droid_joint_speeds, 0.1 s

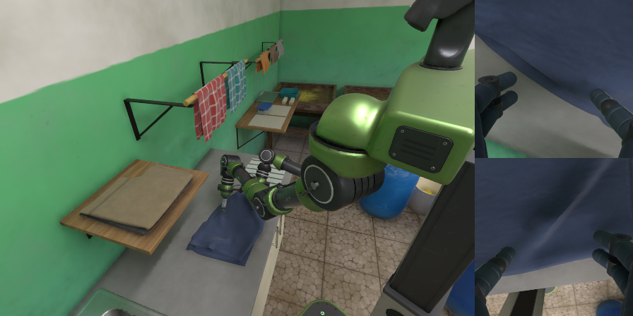R joints -18 18 84 41 -99 89, 547 5 989, 9 5 -99, 41 -91 -1, 85, tips 0 -52 146, 12 51 147, -12 51 147. L joints -14 35 55 -24 -108 -33, 669 121 970, 27 -2 -96, -66 73 -20, 81, tips 0 49 146, 12 -48 147, -12 -48 147. Torso joints 782. Base. Camera -85 621 1838, 65 -52 -56, -65 -76 -5

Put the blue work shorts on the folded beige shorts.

[-0.30, -0.06, -0.01, -0.02, -0.02, 0.11, 0.29, 0.000, 0.000, 0.000, 0.000, 0.000, 0.000, 0.000, 0.000, 0.000, 0.15, 0.13, -0.28, -0.16, -0.05, -0.61, 0.31, 0.000, 0.011, 0.000, 0.000, -0.011, 0.000, 0.000, -0.011, 0.000, 0.000, 0.000, 0.000, 0.00]
